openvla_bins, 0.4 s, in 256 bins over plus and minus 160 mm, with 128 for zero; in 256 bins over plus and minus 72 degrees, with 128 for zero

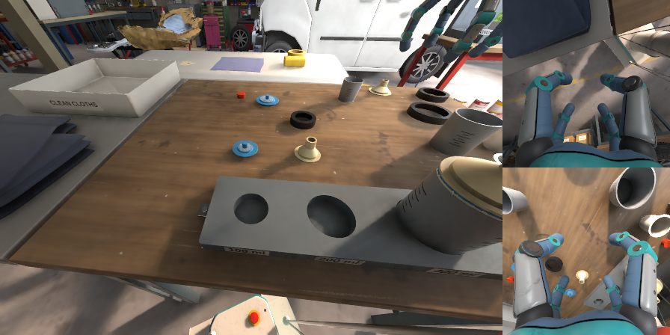R 329 -210 290, -1 69 73, -36 68 -64, 86, tips 0 -50 123, 50 0 123, 0 50 123, -50 0 123. L -454 -3 50, 0 69 72, 93 -26 25, 58, tips 0 35 123, 35 0 123, 0 -36 123, -36 0 123. Base. Head -21 46. Camera 252, 0 -69 -72

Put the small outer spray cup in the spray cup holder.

128 128 128 128 128 128 176 128 128 128 128 128 128 128 128 128 128 128 128 128 127 130 128 128 128 117 128 128 128 128 128 128 128 128 128 128 128 128 133 124 143 128 128
